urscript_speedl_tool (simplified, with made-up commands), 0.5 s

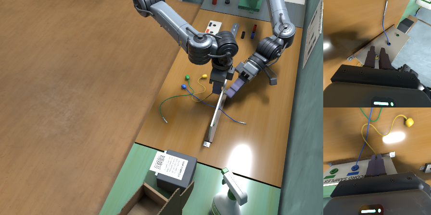R 177 827 713, 0 100 0, 35 0 94, 3. L 224 836 699, -66 52 -55, -20 -82 -53, 16. Camera 888, -2 79 61, 100 3 0

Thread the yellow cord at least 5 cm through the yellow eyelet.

right: speedl(in_tool([-0.001, 0.000, 0.000, 0.00, 0.00, 0.00]), a=5)
right: rq_move(255)
left: speedl(in_tool([0.000, 0.000, 0.000, 0.00, 0.00, 0.00]), a=5)
left: rq_move(254)
